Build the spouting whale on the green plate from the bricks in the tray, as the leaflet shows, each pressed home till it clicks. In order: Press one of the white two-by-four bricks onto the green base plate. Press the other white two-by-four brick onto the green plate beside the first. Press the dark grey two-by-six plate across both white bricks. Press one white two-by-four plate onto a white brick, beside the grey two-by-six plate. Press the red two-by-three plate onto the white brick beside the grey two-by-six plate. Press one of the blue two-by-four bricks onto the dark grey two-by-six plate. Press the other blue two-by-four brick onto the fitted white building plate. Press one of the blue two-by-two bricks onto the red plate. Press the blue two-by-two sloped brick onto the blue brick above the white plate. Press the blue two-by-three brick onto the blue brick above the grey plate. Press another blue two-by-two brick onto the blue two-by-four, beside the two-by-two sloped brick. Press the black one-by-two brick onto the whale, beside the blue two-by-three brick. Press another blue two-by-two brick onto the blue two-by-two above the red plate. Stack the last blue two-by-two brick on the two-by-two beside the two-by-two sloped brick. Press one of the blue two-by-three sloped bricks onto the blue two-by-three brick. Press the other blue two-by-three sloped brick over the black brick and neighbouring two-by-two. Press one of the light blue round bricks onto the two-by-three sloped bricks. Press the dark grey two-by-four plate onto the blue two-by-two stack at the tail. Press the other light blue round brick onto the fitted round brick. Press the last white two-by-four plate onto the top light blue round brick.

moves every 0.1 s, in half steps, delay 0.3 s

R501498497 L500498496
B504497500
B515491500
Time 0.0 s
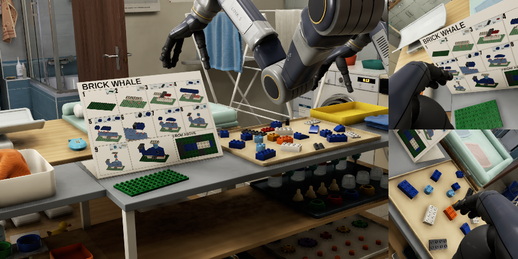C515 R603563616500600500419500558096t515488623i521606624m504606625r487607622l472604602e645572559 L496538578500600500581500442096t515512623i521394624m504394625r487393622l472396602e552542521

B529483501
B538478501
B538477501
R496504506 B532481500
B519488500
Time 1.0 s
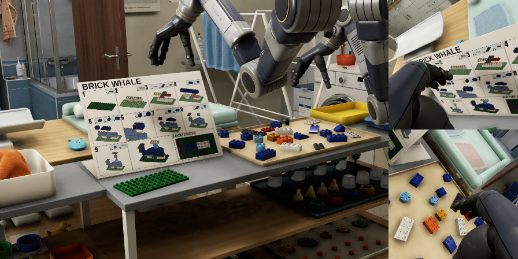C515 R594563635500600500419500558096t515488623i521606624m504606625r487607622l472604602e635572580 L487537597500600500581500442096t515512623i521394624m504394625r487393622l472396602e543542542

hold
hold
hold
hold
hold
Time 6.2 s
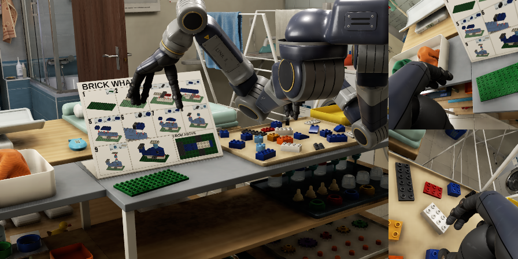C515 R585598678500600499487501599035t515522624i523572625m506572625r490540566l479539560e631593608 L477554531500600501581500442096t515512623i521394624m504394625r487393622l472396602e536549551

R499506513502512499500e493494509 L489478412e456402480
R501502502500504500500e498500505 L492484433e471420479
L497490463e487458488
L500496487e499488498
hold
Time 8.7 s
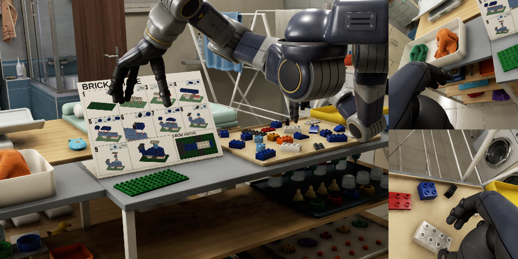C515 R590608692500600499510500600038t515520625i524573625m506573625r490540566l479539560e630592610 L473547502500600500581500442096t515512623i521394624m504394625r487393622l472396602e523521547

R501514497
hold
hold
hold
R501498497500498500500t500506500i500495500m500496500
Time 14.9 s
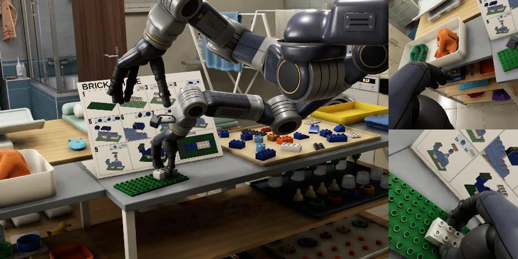C515 R476612577500600500435500576026t516527624i523568625m506568625r490543556l478542551e563578591 L473547502500600500581500442096t515512623i521394624m504394625r487393622l472396602e523521547

R502534499500500500500m499485494e506508500
R504534500i498483495
hold
R503518501
R503508501
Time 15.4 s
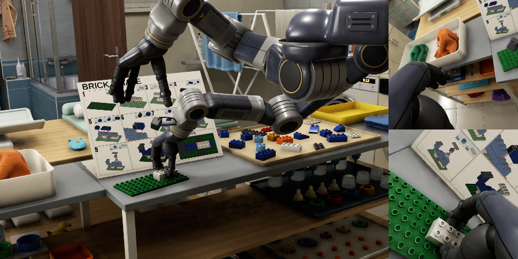C515 R476613577498600500435499576025t515527624i523567625m506567624r490543556l478542551e563578592 L474547502500600500581500442096t515512623i521394624m504394625r487393622l472396602e523521547

R502508499
R504508499
hold
hold
R504506500t503527490i499487496m499489496
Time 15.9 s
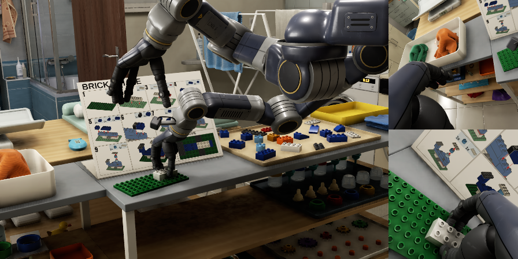C515 R476613577499600500435500576025t515527624i523567625m506567624r490543556l478542551e563578592 L473547502500600500581500442096t515512623i521394624m504394625r487393622l472396602e523521547

R504504500t501509498i500496499m500496499
R502502499t500499500i500501500m500501500
R502500499t500498500i500502500m500502500
R504496499t500497500i500503500m500503500
R504490499t500497500i500504500m500504500
R502474499t500495500i500505500m500505500r500500503l500498504
R505458502501498502500t500497500i500502500m500502500r500499504l500499503
R521456511501492502500m500501501r500498507l501498506
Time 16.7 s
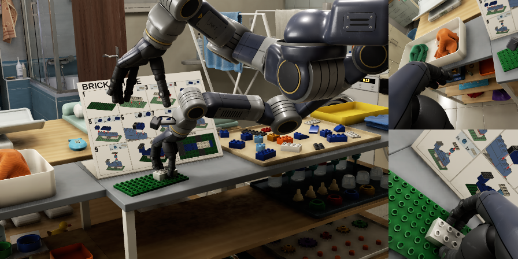C515 R476613577500600500435500576032t515524624i523571625m506570624r490543556l478542551e563578592 L473547502500600500581500442096t515512623i521394624m504394625r487393622l472396602e523521547

R541464525500484500500r500499504l500499503
R556474535500474500500r500501504l500500503
R562482539498466501500r500500502l500500502e563526553
R564492540499462498500r500500502
R566498539499462498500
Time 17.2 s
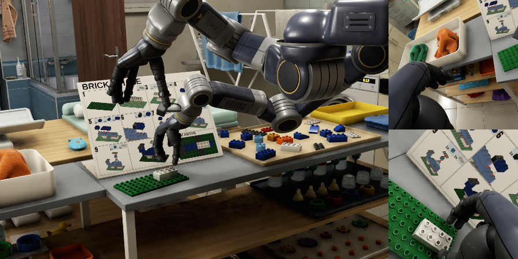C515 R482603580499600500429499570038t515520624i523573625m506574625r490541562l478539556e568580598 L473547502500600500581500442096t515512623i521394624m504394625r487393622l472396602e523521547

R565498537500462500500r500499501l501500501
R565498537500464500500r500499501l501500501
R565498537500464500500
R564498540500462500500r500500501
R564498540499462498500l500500501e570512515
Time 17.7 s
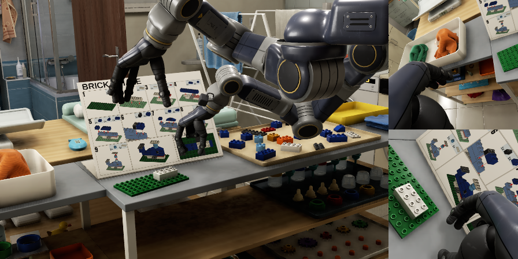C515 R501601592499600500408499538038t515520624i523573625m506574625r490540565l479539559e589589608 L473547502500600500581500442096t515512623i521394624m504394625r487393622l472396602e523521547

R564498540499462498500e566508511
R566498539500462500500e562508505
R565498537500462500500
R563498538502462499500
R564500540502462499500
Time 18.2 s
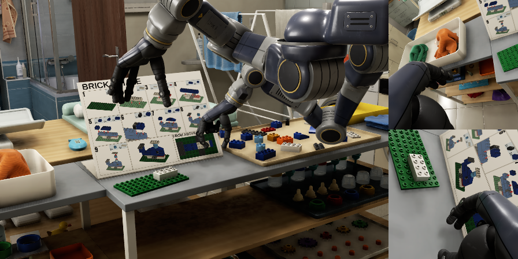C515 R518601603499600499400499503038t515520624i523573625m506574625r490540566l478539560e609593610 L473547502500600500581500442096t515512623i521394624m504394625r487393622l472396602e523521547

R566500539499462498500
R566498539499462498500
R563496538500462500500
R563498538502464499500
R563498538502464499500e530482518
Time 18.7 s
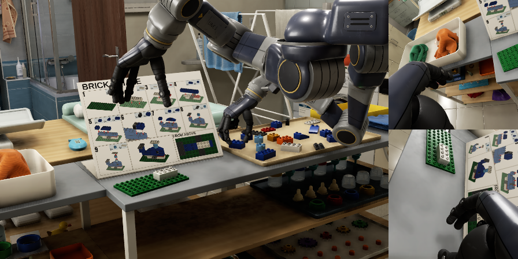C515 R534601613500600499404499472038t515520624i523573625m506574625r490540566l478539560e621593610 L473547502500600500581500442096t515512623i521394624m504394625r487393622l472396602e523521547

R563498538500462500500
R565498537499462498500e528474524
R563498538499462498500e537464531
R563498538502462499500e546452538
R563500538502462499500e548446537
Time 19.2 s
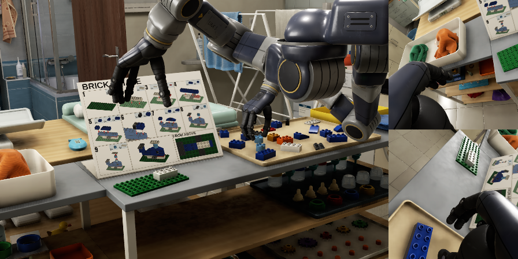C515 R552601623499600499420499440038t515520624i523573625m506574625r490540566l478539560e629589614 L473547502500600500581500442096t515512623i521394624m504394625r487393622l472396602e523521547

R558502534500462500500e543444535
R552506530500464500500e535444532
R543510524500472500500e528452524
R532512518500480500500e519464516
R516508509e508480510
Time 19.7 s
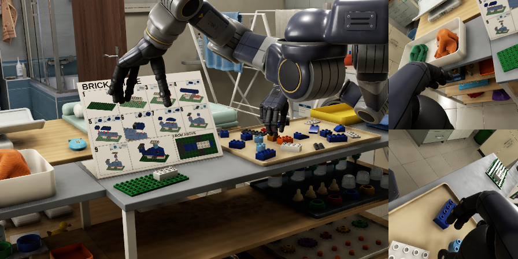C515 R568601634500600500446499416038t515520624i523573625m506574625r490540566l478539560e642575623 L473547502500600500581500442096t515512623i521394624m504394625r487393622l472396602e523521547

R504502500502496499500
hold
hold
hold
hold
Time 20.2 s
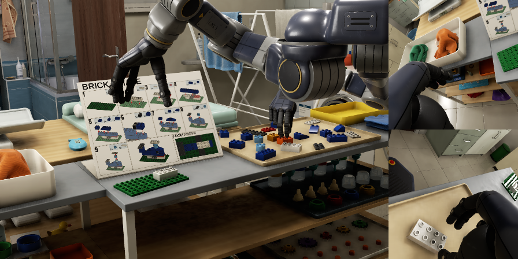C515 R574603637500600500457500410038t515520624i523573625m506574625r490540566l478539560e645570625 L473547502500600500581500442096t515512623i521394624m504394625r487393622l472396602e523521547

R500500494
hold
hold
R499498498
hold
R503500497
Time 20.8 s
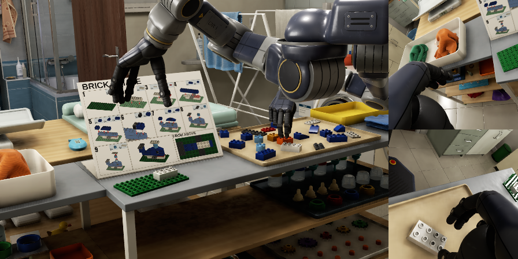C515 R574603637500600500457500410038t515520624i523573625m506574625r490540566l478539560e645571625 L473547502500600500581500442096t515512623i521394624m504394625r487393622l472396602e523521547

R516514492e517496494
R529528485499502498500e532494488
R524536489e523502487
R509536495e507510489
R499528498e498510494
R499516498
hold
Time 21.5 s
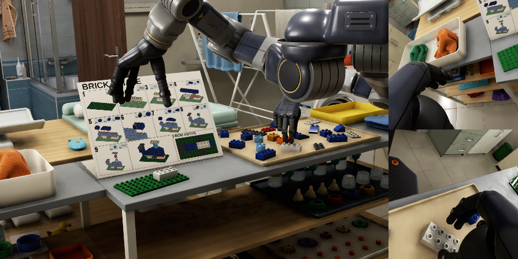C515 R578610635501600500456500410038t515520624i523573625m506574625r490540566l478539560e649571622 L473547502500600500581500442096t515512623i521394624m504394625r487393622l472396602e523521547

hold
hold
R501498497501498502500t500505500i500493500m500495500
Ri500491500
R499496498i500496500m500495500
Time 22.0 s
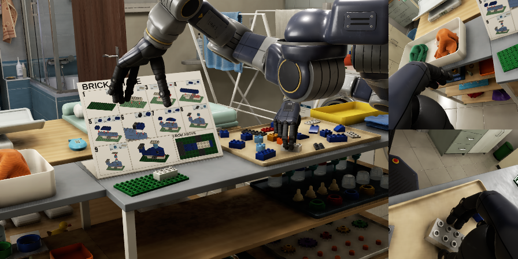C515 R578613635501600500456500410038t515520624i523573625m506574625r490540566l478539560e649572622 L473547502500600500581500442096t515512623i521394624m504394625r487393622l472396602e523521547

R501488497t500501500i500501500m500495500
R501466497500502500500t501506499i500498499m500497499e502478512
R498444494t502520495i499490498m500492497r500500497l501500498e508456522
R477444483500508500500t503532489i498484496m499487494e500462523
R454458468500516500500t503533487i498483495m499485493r500500497l501500497e487486516
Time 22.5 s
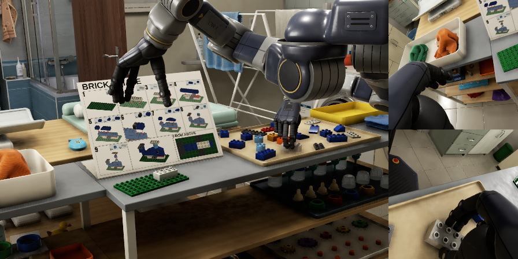C515 R578611635500600500457500410030t515523624i524569625m506568626r490540566l478539560e650570622 L473547502500600500581500442096t515512623i521394624m504394625r487393622l472396602e523521547

R437474457500526500500t503534487i498482494m499483493r500500497l501500497e480504510
R429484454500534500500t503533487i498481494e479512506
R427492453500538500500t503532487i498482494r500500497l500500498e472526500
R426496451500538500500t503530489i498483495m500485494r500500497l500500498e467528497
R426498451500538500500t502527490i498485495m500487495l500500498e466522500
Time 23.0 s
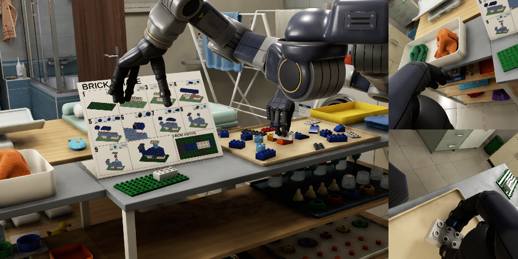C515 R567600629500600500444500417025t515526624i524567625m506567625r490540562l479540556e647566626 L473547502500600500581500442096t515512623i521394624m504394625r487393622l472396602e523521547

R427498453501538502500t502525492i498486496m500488496r500501497l500501498e465514504
R427498453501538502500t502523493i498488497m500489496l500501498e462510508
R428498450500538500500t502521494r500501498l500501498e455506511
R428498450500538500500t502520494i498489497m499490496r500501498e449504513
R427498453501538502500t502519495m499491497l500501499e442504511
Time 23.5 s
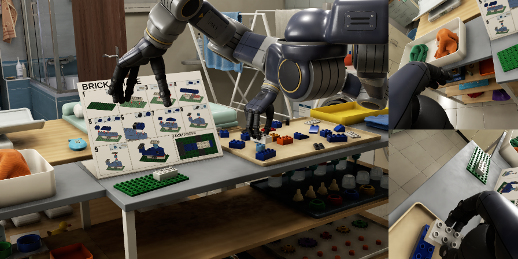C515 R546600616500600500418500442026t515526624i524567625m506567625r490541558l479540553e637571627 L473547502500600500581500442096t515512623i521394624m504394625r487393622l472396602e523521547

R427498453501538502500i499490497r500501499e433502510
R426498451499538503500t502522493i499488496m500490496r499502499
R426498451501538502500t502524492m500489496
R427498453500540500500
R429498452500540500500t503526492i498487497m499488496
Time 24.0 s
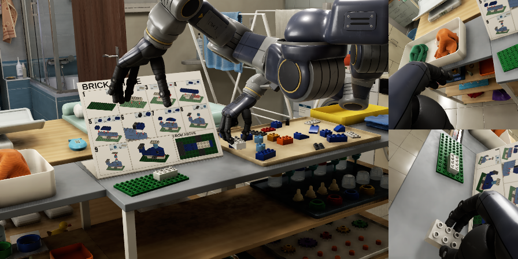C515 R526600604500600500403500474026t515525624i524566625m506567625r490542556l478542551e620572630 L473547502500600500581500442096t515512623i521394624m504394625r487393622l472396602e523521547

R429498452500538500500t503526491i498486496
R427498453501538502500e399488476
R427498453501538502500e401484469
R427498455501538502500t502524492i498487496e402482460
R429498452500538500500e403480451
